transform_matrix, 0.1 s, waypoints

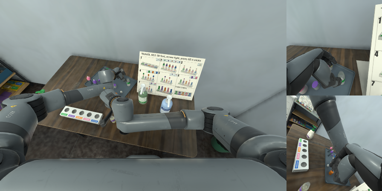R 416 188 204, 23 20 -95, 73 61 31, 0, tips 24 44 81, 23 47 124, 6 44 75, -13 40 67. L 692 141 101, 17 -47 -87, -94 -34 0, 46, tips 17 -15 123, 26 -78 124, 6 -78 124, -13 -40 67. Base. Head 0 57. Camera 120 0 728, 55 0 -84, 0 -100 0
right matrix: -0.644 0.729 0.232 0.416 0.765 0.612 0.201 0.188 0.004 0.307 -0.952 0.204; gripper: 0.000; thumb: 0.024 0.044 0.081; index: 0.023 0.047 0.124; middle: 0.006 0.044 0.075; ring: -0.013 0.040 0.067
left matrix: 0.294 -0.940 0.172 0.692 -0.816 -0.341 -0.466 0.141 0.497 -0.003 -0.868 0.101; gripper: 0.046; thumb: 0.017 -0.015 0.123; index: 0.026 -0.078 0.124; middle: 0.006 -0.078 0.124; ring: -0.013 -0.040 0.067
base: 0.000 0.000 0.000
head: -0.002 0.994

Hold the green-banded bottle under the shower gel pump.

right matrix: -0.644 0.729 0.230 0.416 0.765 0.613 0.198 0.188 0.004 0.304 -0.953 0.204; index: 0.024 0.047 0.124; ring: -0.013 0.041 0.067
left thumb: 0.017 -0.016 0.123; index: 0.026 -0.078 0.125
base: 0.000 0.000 -0.001
head: -0.014 0.982
